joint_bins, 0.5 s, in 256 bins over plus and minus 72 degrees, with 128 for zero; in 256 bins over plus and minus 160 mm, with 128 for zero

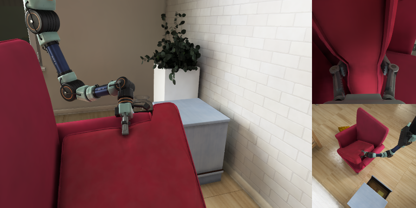R joints 39 17 90 -38 -83 155, 318 -435 629, -11 -70 -71, -26 -67 70, 68. Torso joints 25. Base. Camera 178 -1278 1071, 28 90 -34, 96 -29 1

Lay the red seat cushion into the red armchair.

134 132 118 139 132 125 165 128 128 128 128
